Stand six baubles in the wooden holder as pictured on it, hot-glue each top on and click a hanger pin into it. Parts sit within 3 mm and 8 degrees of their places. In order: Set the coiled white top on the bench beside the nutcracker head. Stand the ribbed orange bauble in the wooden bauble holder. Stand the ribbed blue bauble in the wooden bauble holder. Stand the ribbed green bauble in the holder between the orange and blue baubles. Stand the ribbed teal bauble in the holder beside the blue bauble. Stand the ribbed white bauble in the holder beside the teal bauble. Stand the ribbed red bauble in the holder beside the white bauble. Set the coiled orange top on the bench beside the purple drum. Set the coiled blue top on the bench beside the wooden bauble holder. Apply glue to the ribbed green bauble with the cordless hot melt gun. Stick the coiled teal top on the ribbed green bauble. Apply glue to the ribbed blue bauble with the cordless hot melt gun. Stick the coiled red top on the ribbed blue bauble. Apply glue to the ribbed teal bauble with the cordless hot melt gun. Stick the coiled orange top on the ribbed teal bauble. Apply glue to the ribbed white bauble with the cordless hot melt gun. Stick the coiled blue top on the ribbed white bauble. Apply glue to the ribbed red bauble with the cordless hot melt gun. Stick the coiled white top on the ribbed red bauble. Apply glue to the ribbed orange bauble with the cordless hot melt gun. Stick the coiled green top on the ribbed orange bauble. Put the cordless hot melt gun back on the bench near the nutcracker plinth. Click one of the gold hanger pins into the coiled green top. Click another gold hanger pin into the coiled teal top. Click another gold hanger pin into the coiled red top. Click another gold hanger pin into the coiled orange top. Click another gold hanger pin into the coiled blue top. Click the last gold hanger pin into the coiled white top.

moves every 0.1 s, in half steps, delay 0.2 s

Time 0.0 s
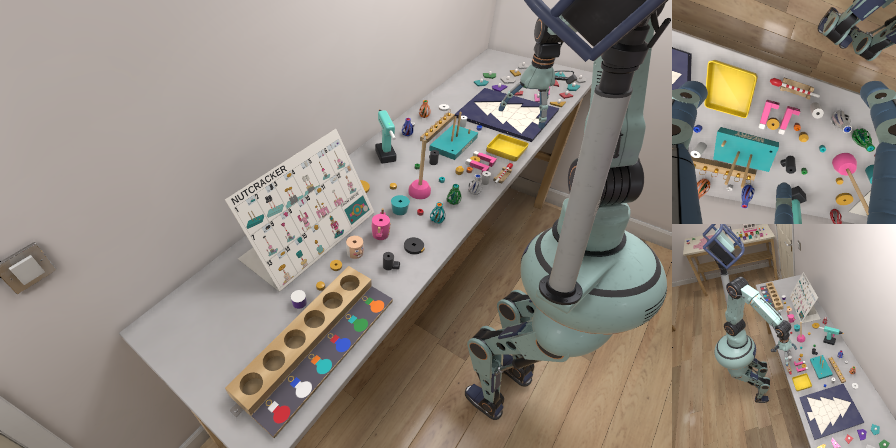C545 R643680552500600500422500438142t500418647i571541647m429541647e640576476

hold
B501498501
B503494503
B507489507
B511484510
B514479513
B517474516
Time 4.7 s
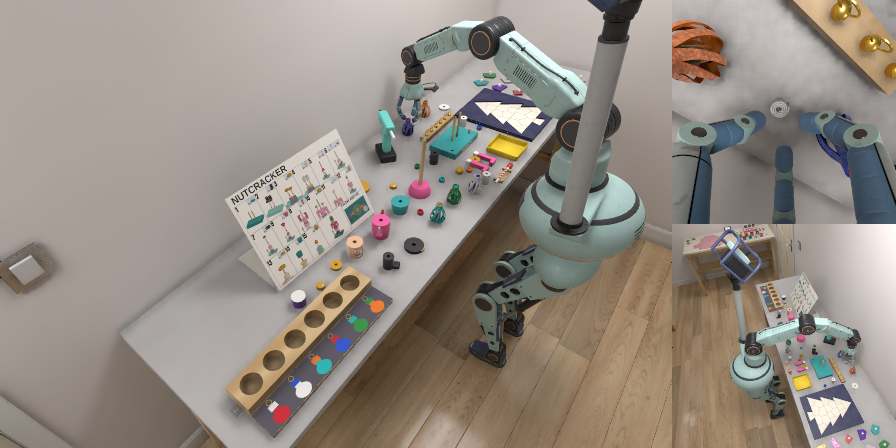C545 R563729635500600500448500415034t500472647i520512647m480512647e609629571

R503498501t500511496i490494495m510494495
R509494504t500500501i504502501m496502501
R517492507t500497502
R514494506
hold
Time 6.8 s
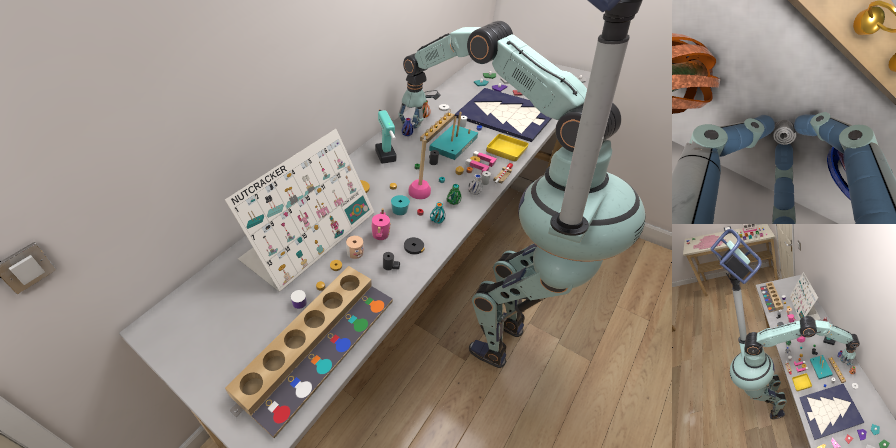C545 R565737637500600501448501415023t500481647i517510646m483510646e609633573

Rt500501499i499499499m501499499
Rt500502498i498498498m502498498
hold
Rt500502499
Rm502499499
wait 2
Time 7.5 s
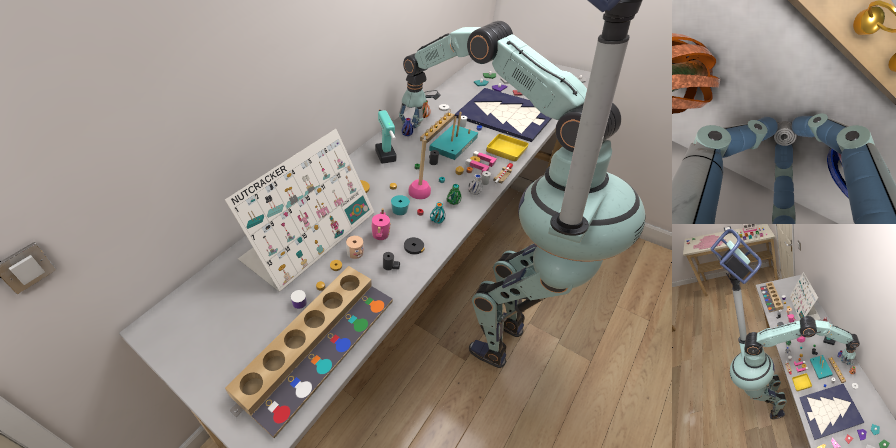C545 R565737637500600501448501415018t500484646i515509646m485509646e609633573

R500468500
R500432500
R500400500
R499386498
R496376488
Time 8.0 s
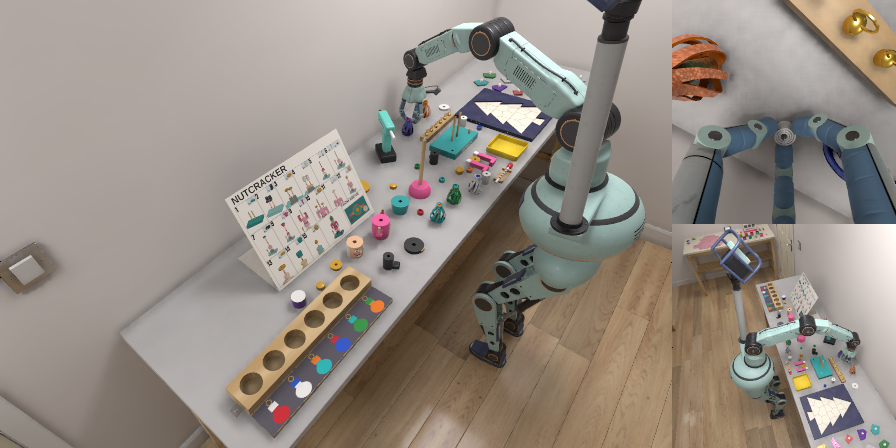C545 R565730637500600501448501415018t500484646i515509646m485509646e610629572

R493378472
R482398442
R472422413
R466450394
R463472384
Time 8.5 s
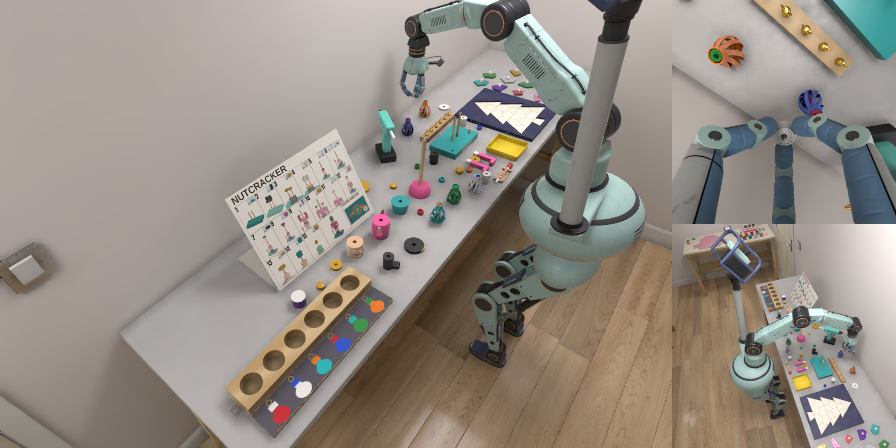C545 R563699630500600501448501415018t500484646i515509646m485509646e613611562

R461488379
R462498378
R461502376
R461504379
R461504379
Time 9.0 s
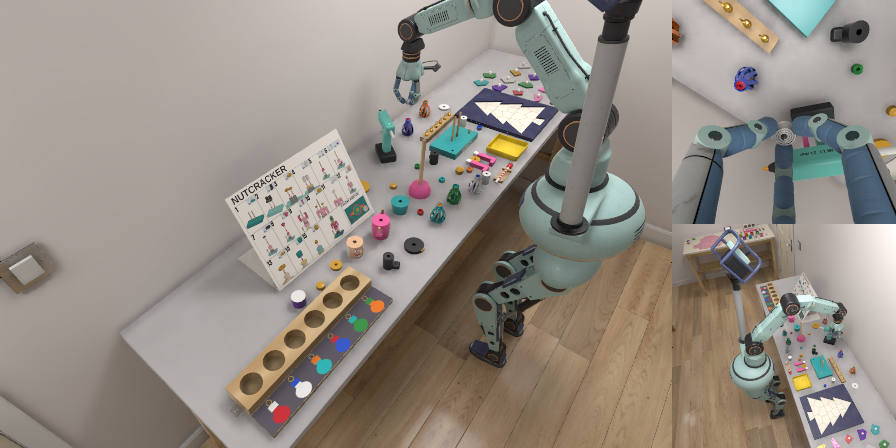C545 R554692598500600501448501415018t500484646i515509646m485509646e614595544

R462506378
R461506376
R461504379
R461504379
R462506380
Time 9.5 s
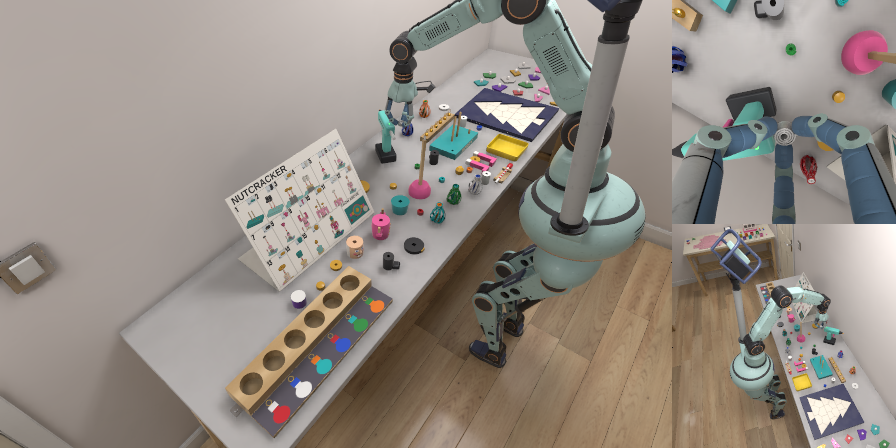C545 R544693565500600501448501415018t500484646i515509646m485509646e612589530

R461504379
R461504376
R461504376
R461506379
R461506379
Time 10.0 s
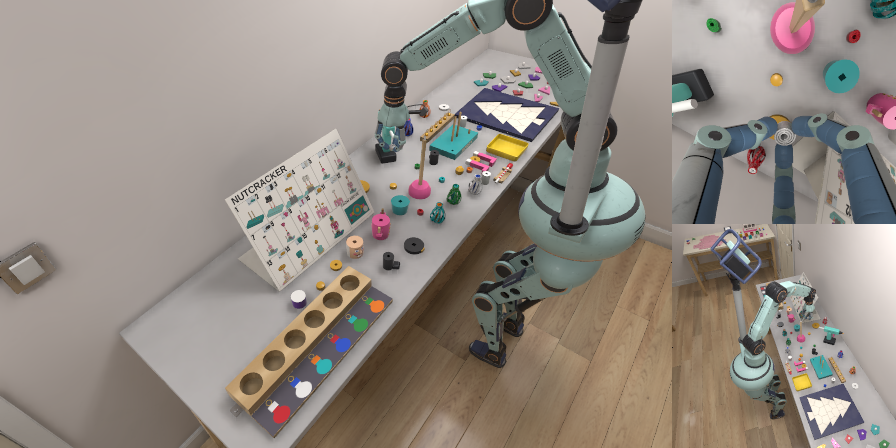C545 R533694531500600501448501415018t500484646i515509646m485509646e608589518

R461504379
R460504377
R461506379
R461508379
R461512379
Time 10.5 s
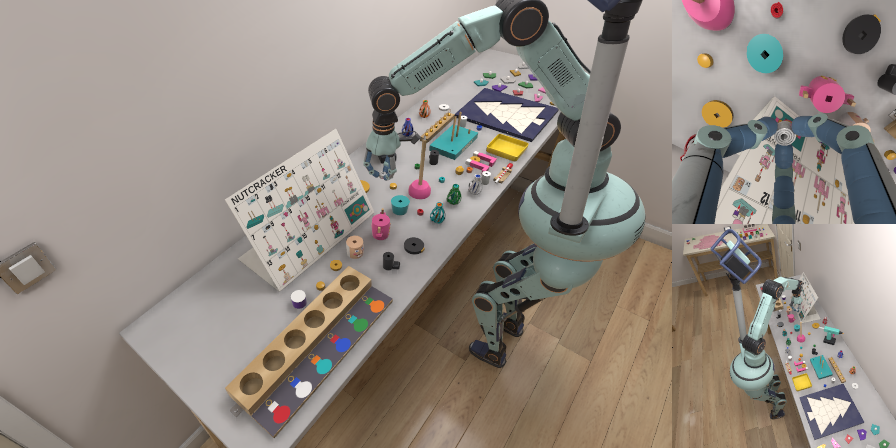C545 R524695501500600501448501415018t500484646i515509646m485509646e600593505

R461522379
R463536384
R468558397
R472578413
R480594443
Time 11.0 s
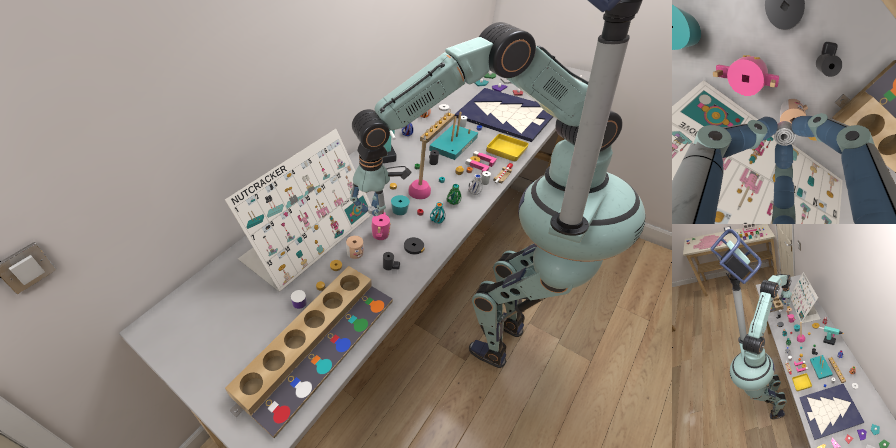C545 R514700468500600501448501415018t500484646i515509646m485509646e590606489

R490598471
R495580491
R499558498
R501530502
R501510502
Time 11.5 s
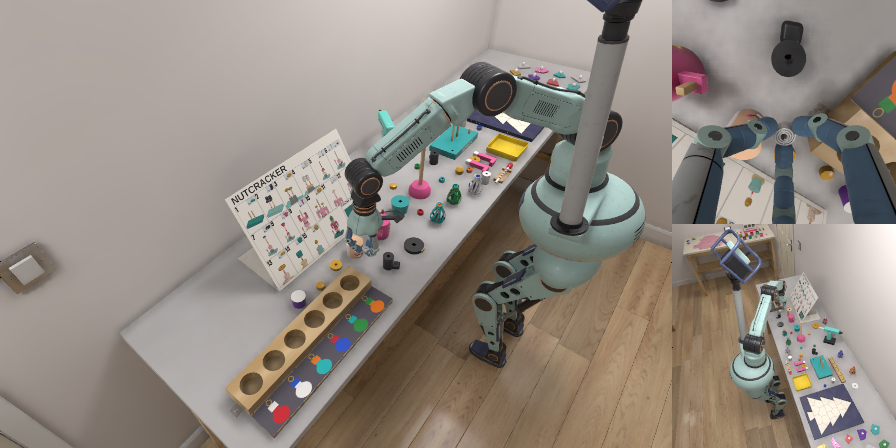C545 R509724451501600500448501415017t500484646i515509646m485509646e581622479

hold
hold
R499524503
R499548503
R500550500
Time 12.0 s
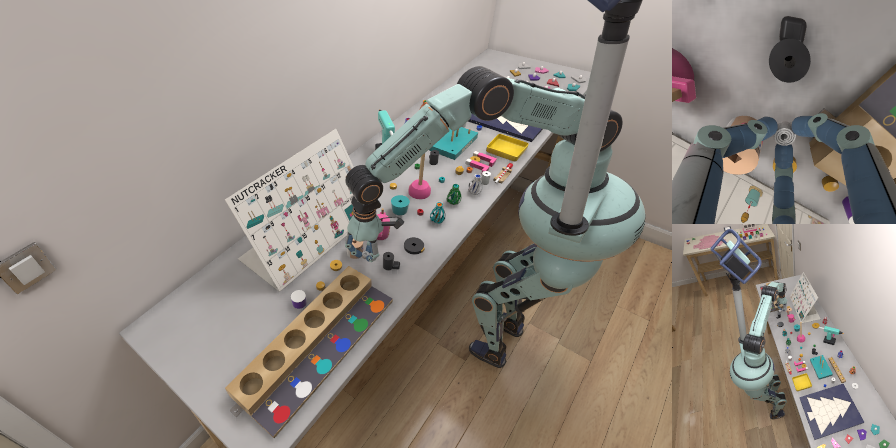C545 R509728451500600500448500415017t500484646i515509646m485509646e580624479

R500536500
R500518500
hold
R500502500
hold
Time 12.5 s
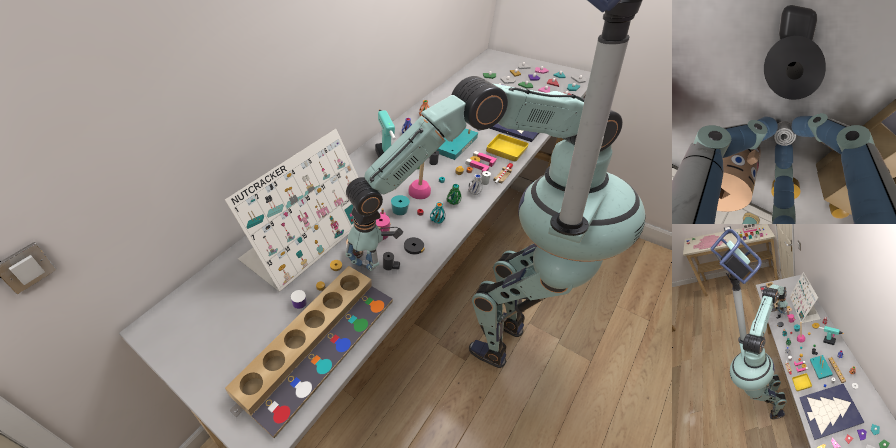C545 R508737451500600500448500415017t500484646i515509646m485509646e578630478

Ri499500500m502500500
Rt500501500m501500500
Rt500499500i501500500m499500500
R500500500t500496500i503501500m497501500
Rt500494500i505502500m495502500
hold
Rt500496500i502502500
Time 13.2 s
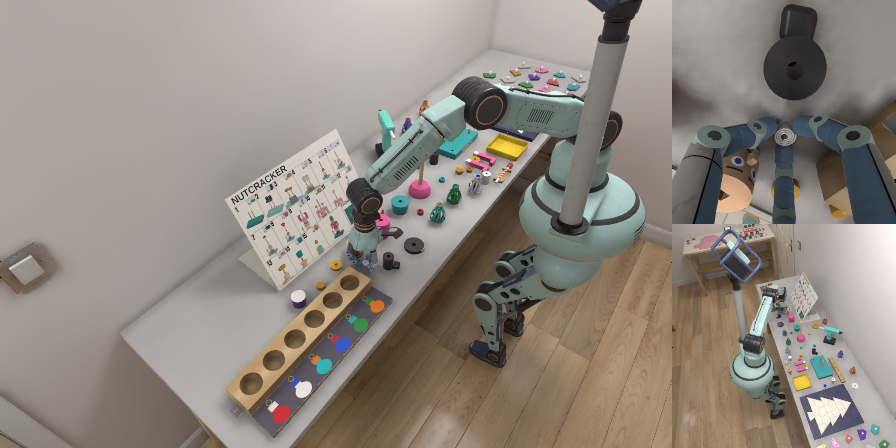C545 R508738451500600500448500415019t500484646i516509646m484509646e578630478

Ri501501500m499501500
hold
hold
R500466500
R500430500500502500500
R500398500
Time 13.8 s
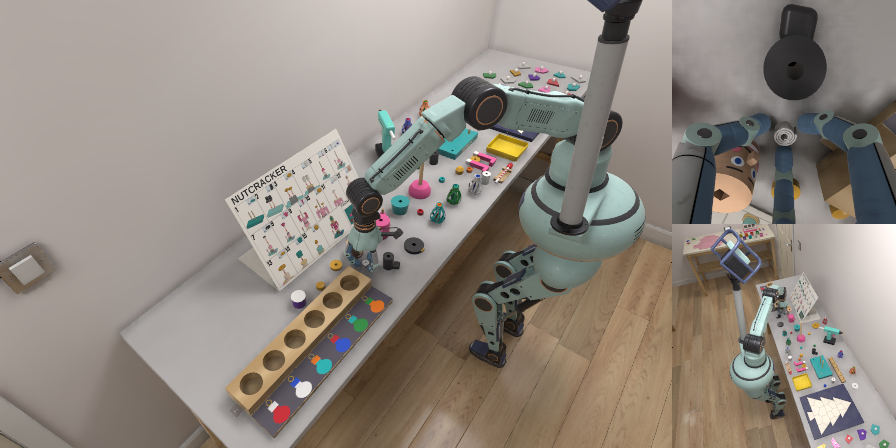C545 R508738451500600500448500415030t500477646i520511646m480511646e578630478

R501380502500504500500
R503372510500506500500
R509376527500506500500
R521396559500506500500
R534422588501506497500
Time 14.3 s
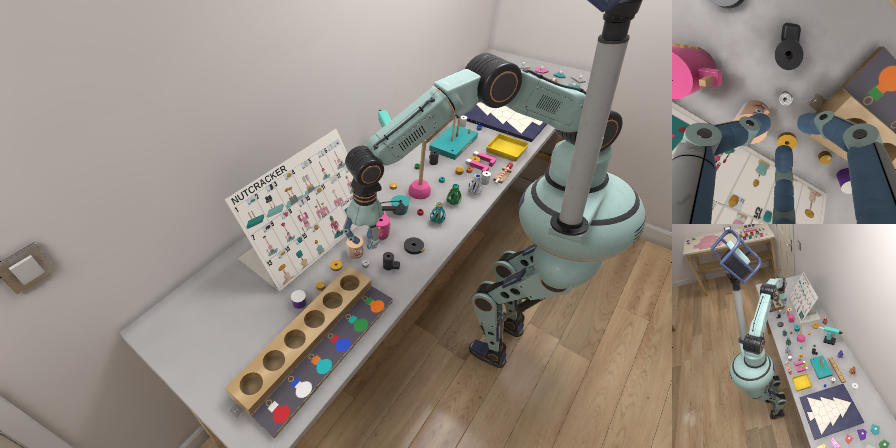C545 R509711452499600500445500416030t500477646i520512646m480511646e584615481

R540448610501504497500
R543472620500504500500
R544492621500506500500
R546502625501506497500
R547506627501506497500
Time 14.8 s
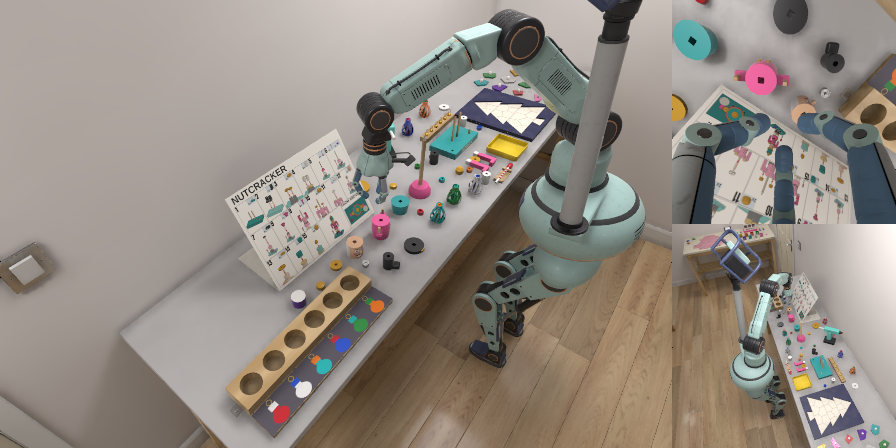C545 R516692473499600500442499419030t500477646i520512646m480511646e597597495

R545508623502504499500
R545508623502504499500
R545508623502506499500
R546508620502506499500
R544508621502506499500
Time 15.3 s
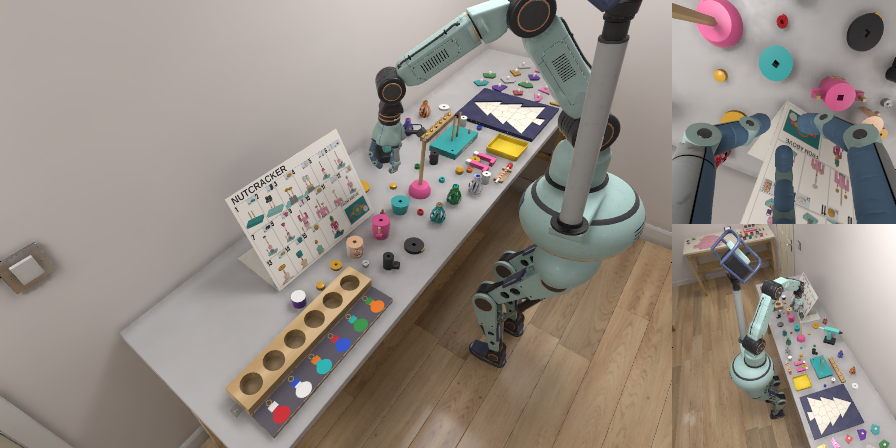C545 R529693511500600500438499422030t500477646i520512646m480511646e606589510

R545506623502506499500
R546508625502504499500
R546508625502504499500
R545508623502506499500
R543508624502506499500
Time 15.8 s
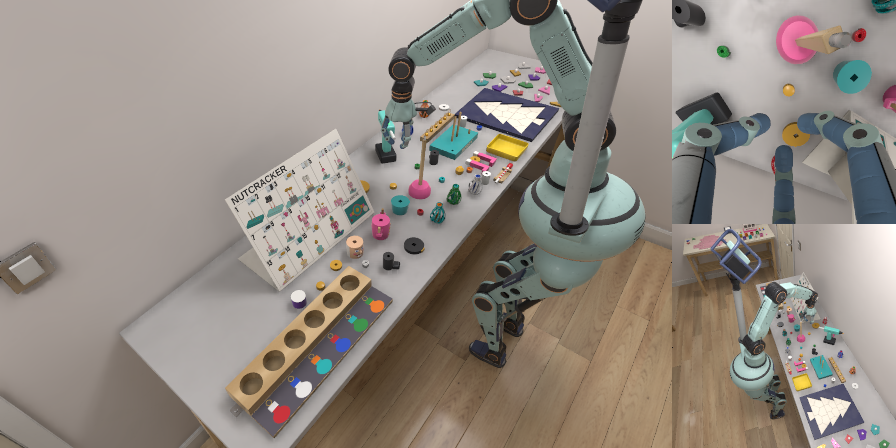C545 R541695544500600500434500425030t500477646i520512646m480511646e613587522

R544508626500506500500
R545508623500506500500
R545508623502506499500
R545508623
R544508626503504501500
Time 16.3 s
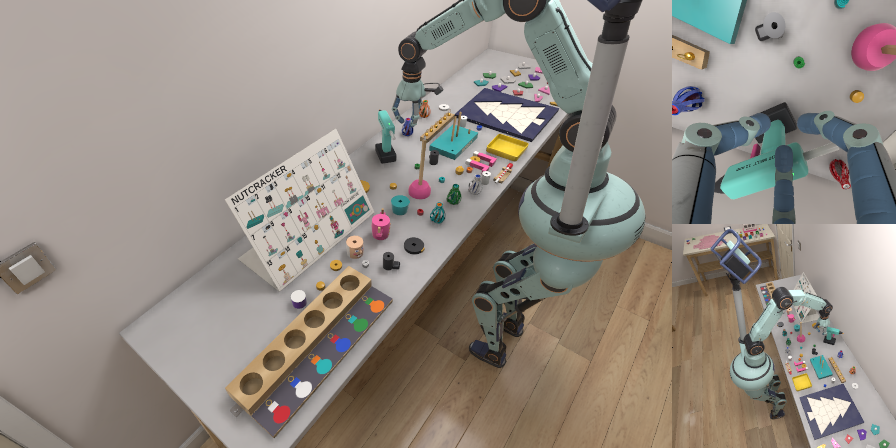C545 R553697579500600499430499429030t500477646i520512646m480511646e615590536

R543508624503506501500
R545508623502506499500
R546508625502506499500
R543508624502506499500
R544514621502506499500
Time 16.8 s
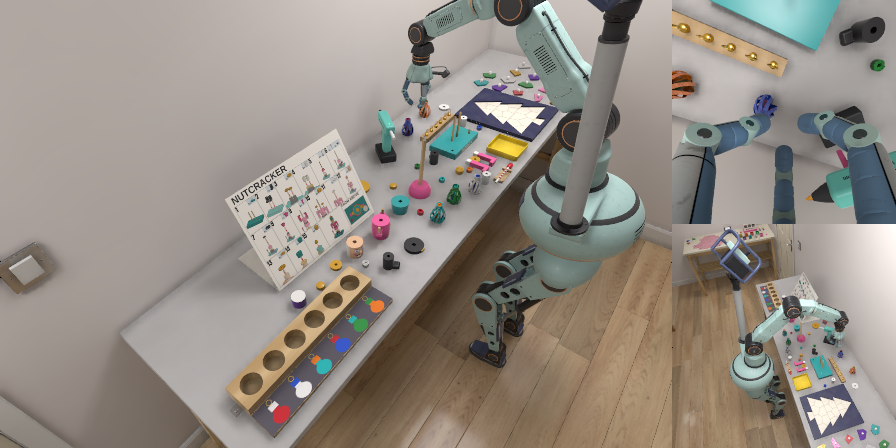C545 R566699613500600499426500432030t500477646i520512646m480511646e616599552

R543522620502506499500
R538536611
R534548593503504501500
R521552559
R508548529
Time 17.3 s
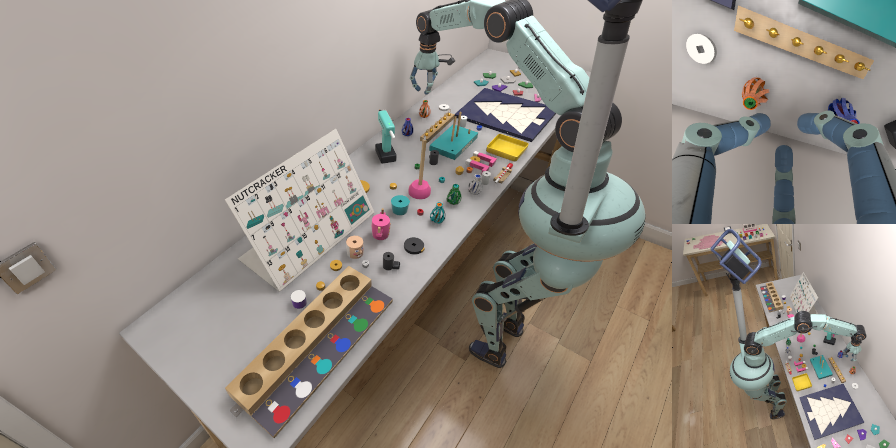C545 R577704645501600499423500436030t500477646i520512646m480511646e618620572

R501528511500502500500
hold
hold
hold
hold
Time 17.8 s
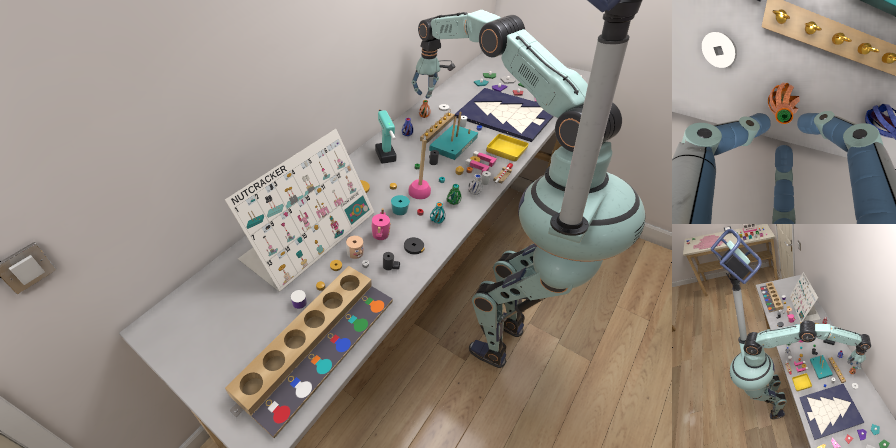C545 R580713654500600500422500438030t500477646i520512646m480511646e619632579

R501524497
R502548499
R500550500
R500536500
R501520497
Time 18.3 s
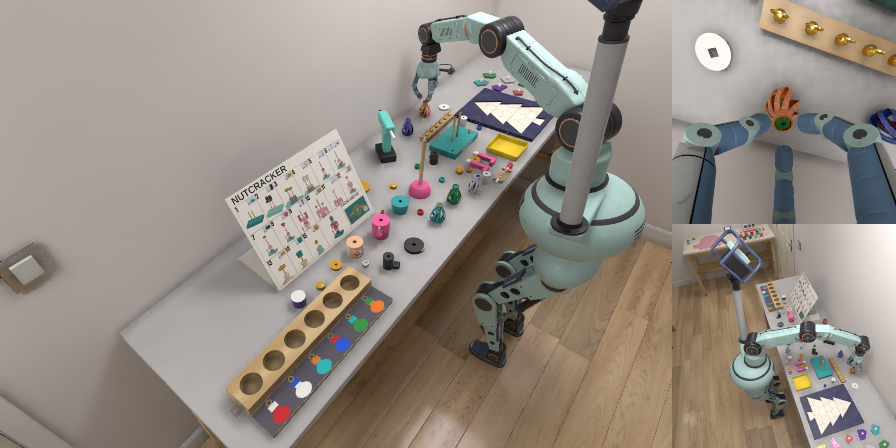C545 R580719653500600500422500438030t500477646i520512646m480511646e618633579

R500506500
hold
hold
Rt500504500i497498500m504498500
hold
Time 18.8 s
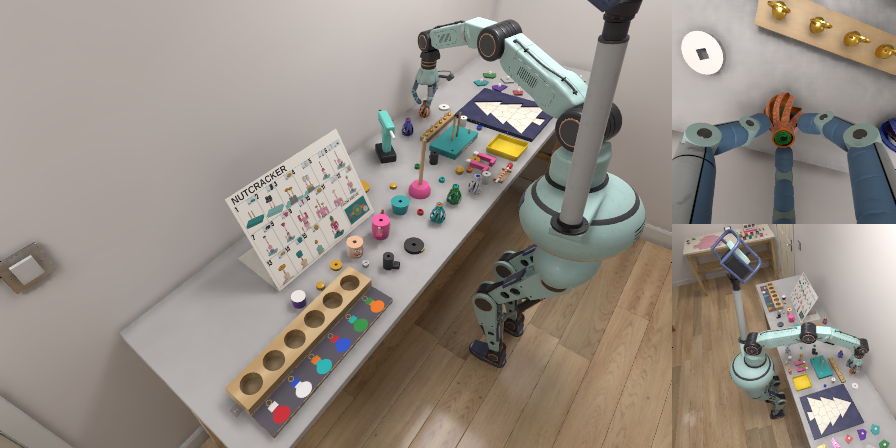C545 R580724653500600500422500438030t500477646i520512646m480511646e618635580

Rt500504500i497498500
Rt500504500i496498500m504498500
Rt500504500m504498500
Rt500504500i496498500m504498500
Rt500501500i499500500m501499500
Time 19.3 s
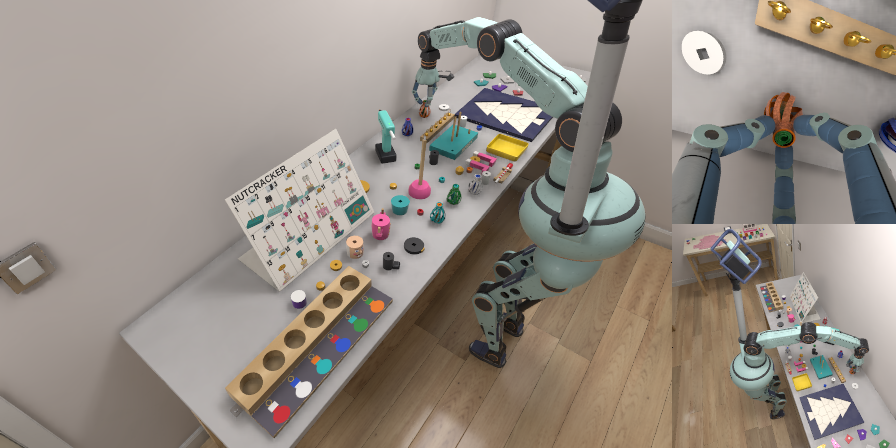C545 R580723654500600500422500438021t500482646i516509646m484509646e618635580

Rt500501499i498498499m502498499
Rm502498498
hold
Rt500502499i498499499m502499499
hold
hold
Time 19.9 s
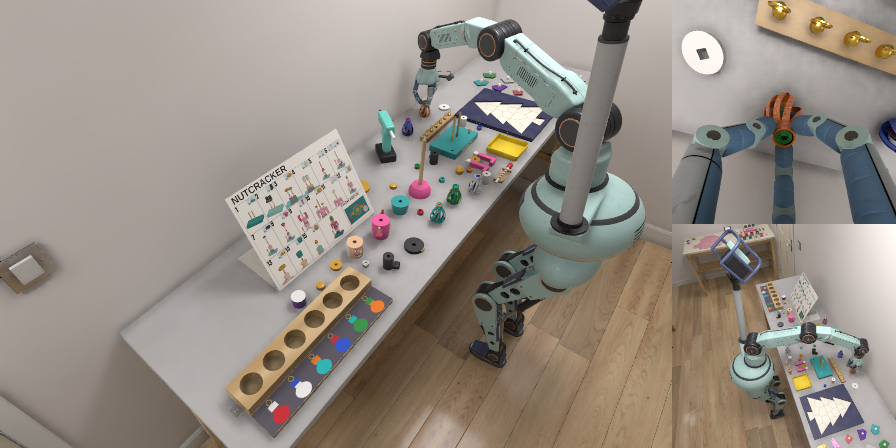C545 R580723654500600500422500438018t500483646i515508647m486508646e618635580

R498466496
R497432490
R489410465
R480406438
R471416412
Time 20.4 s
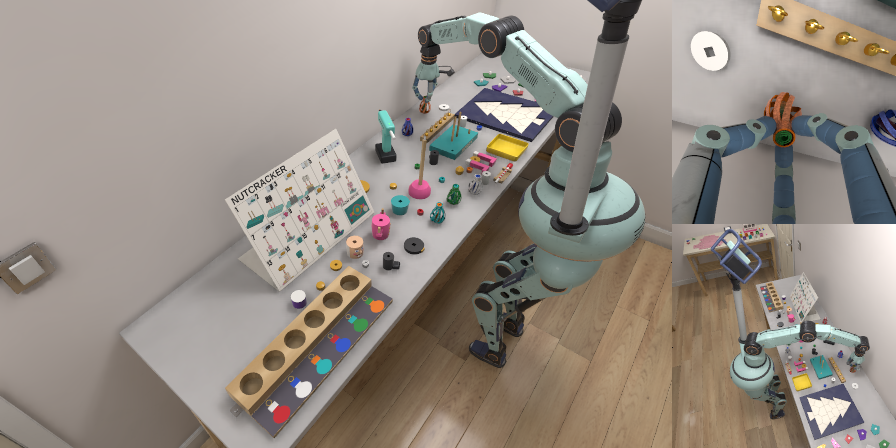C545 R580716653500600500422500438018t500483646i515508646m485508646e619631578

R465432392500500500500
R462452385
R461464379
R460472377
R459476375
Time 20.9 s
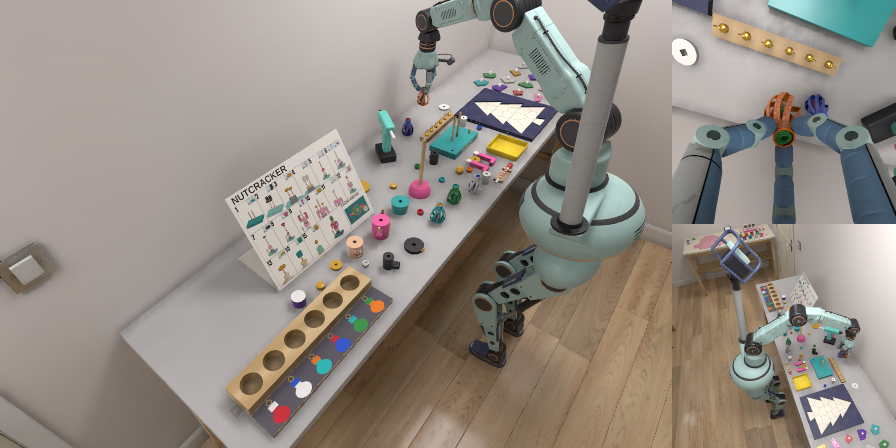C545 R572696629500600501422500438018t500483646i515508646m485508646e618605560

R457478376
R457478376
R460478377
R459478375
R458478378
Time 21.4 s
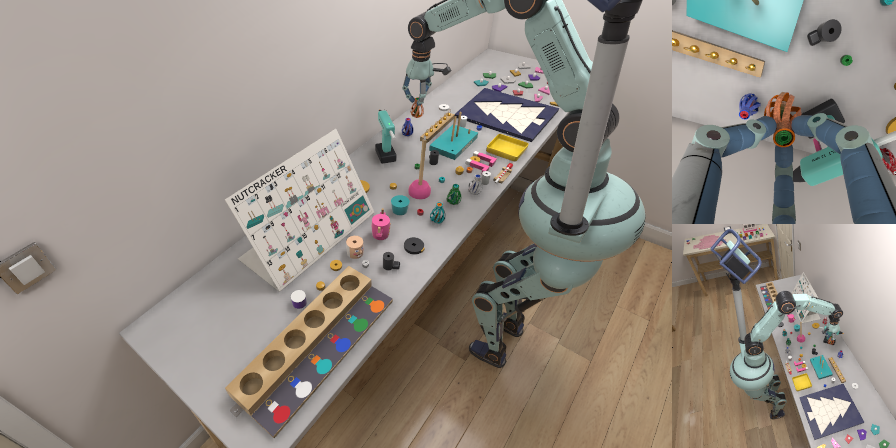C545 R561689595500600501422500438018t500483646i515508646m485508646e619590540

R458478378
R458476378
R458478378
R457478376
R457478376
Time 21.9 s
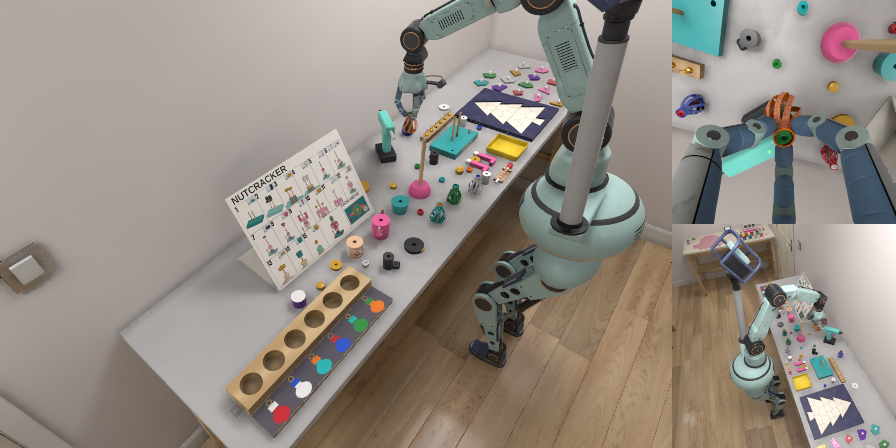C545 R550683561500600501422500438018t500483646i515508646m486508646e621583525

R457476376
R458478378
R457484376
R456494379
R456512379
